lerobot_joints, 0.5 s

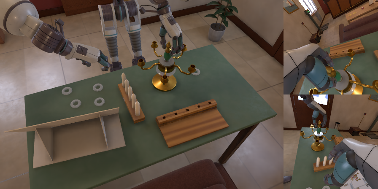R joints 112 69 -121 110 -53 45 143, 534 -264 264, -29 17 -94, 50 87 0, 53, tips 22 21 153, 34 94 155, 9 95 155. L joints 98 42 -106 133 43 -96 119, 527 103 254, 0 -1 -100, -91 -42 0, 38, tips 21 -29 153, 33 -87 154, 9 -87 154. Torso joints 550. Base. Camera 1267 -291 941, -58 20 -79, 32 95 0
{"right_j1.pos": 112.2, "right_j2.pos": 69.2, "right_j3.pos": -120.8, "right_j4.pos": 109.5, "right_j5.pos": -52.6, "right_j6.pos": 45.0, "right_j7.pos": 143.0, "right_grip.pos": 45, "right_thumb_x.pos": 21.7, "right_thumb_y.pos": 20.7, "right_thumb_z.pos": 153.3, "right_index_x.pos": 34.0, "right_index_y.pos": 94.3, "right_index_z.pos": 155.0, "right_middle_x.pos": 9.2, "right_middle_y.pos": 94.6, "right_middle_z.pos": 154.8, "left_j1.pos": 98.0, "left_j2.pos": 42.3, "left_j3.pos": -105.9, "left_j4.pos": 133.0, "left_j5.pos": 43.1, "left_j6.pos": -96.1, "left_j7.pos": 119.4, "left_grip.pos": 32, "left_thumb_x.pos": 21.0, "left_thumb_y.pos": -28.8, "left_thumb_z.pos": 152.8, "left_index_x.pos": 33.4, "left_index_y.pos": -86.9, "left_index_z.pos": 154.5, "left_middle_x.pos": 8.9, "left_middle_y.pos": -86.7, "left_middle_z.pos": 154.1, "t1.pos": 550.1, "forward.pos": 0.0, "left.pos": 0.0, "turn_left.pos": 0.0}

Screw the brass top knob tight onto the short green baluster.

{"right_j1.pos": 112.2, "right_j2.pos": 69.3, "right_j3.pos": -120.8, "right_j4.pos": 109.6, "right_j5.pos": -52.6, "right_j6.pos": 44.9, "right_j7.pos": 142.9, "right_grip.pos": 45, "right_thumb_x.pos": 21.9, "right_thumb_y.pos": 20.2, "right_thumb_z.pos": 153.3, "right_index_x.pos": 34.1, "right_index_y.pos": 94.3, "right_index_z.pos": 155.0, "right_middle_x.pos": 9.2, "right_middle_y.pos": 95.3, "right_middle_z.pos": 154.7, "left_j1.pos": 102.4, "left_j2.pos": 31.9, "left_j3.pos": -109.0, "left_j4.pos": 124.6, "left_j5.pos": 64.4, "left_j6.pos": -108.1, "left_j7.pos": 153.9, "left_grip.pos": 32, "left_thumb_x.pos": 21.5, "left_thumb_y.pos": -28.5, "left_thumb_z.pos": 152.8, "left_index_x.pos": 33.4, "left_index_y.pos": -86.8, "left_index_z.pos": 154.4, "left_middle_x.pos": 8.9, "left_middle_y.pos": -86.7, "left_middle_z.pos": 154.1, "t1.pos": 550.0, "forward.pos": -0.1, "left.pos": 0.0, "turn_left.pos": 0.0}
